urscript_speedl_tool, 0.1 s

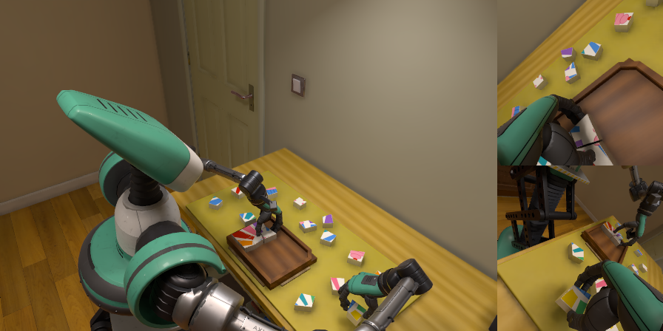R 277 874 609, 1 100 1, -80 0 60, 38, tips 15 21 124, 24 73 125, 7 74 125, -10 41 60, -21 40 55. L 47 881 923, -21 96 -15, -80 -26 -54, 51, tips 15 -14 125, 24 -81 126, 7 -79 125, -10 -42 62, -21 -39 57. Base. Camera 947, -1 55 83, 100 2 0

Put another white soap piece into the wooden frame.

speedl(in_tool([-0.001, 0.190, -0.050, 0.02, 0.00, 0.89]), a=5) # right
rq_move(193) # right
set_thumb([0.000, 0.000, 0.000]) # right
set_index([0.000, 0.000, 0.000]) # right
set_middle([0.000, 0.000, 0.000]) # right
set_ring([0.000, 0.000, 0.000]) # right
set_little([0.000, 0.000, 0.000]) # right
speedl(in_tool([-0.004, 0.002, -0.008, 0.00, 0.00, 0.00]), a=5) # left
rq_move(119) # left
set_thumb([0.000, 0.000, 0.000]) # left
set_index([0.001, 0.012, 0.000]) # left
set_middle([0.000, 0.000, 0.000]) # left
set_ring([0.000, 0.000, 0.015]) # left
set_little([0.000, 0.000, 0.000]) # left
set_base([0.000, 0.000, 0.00])
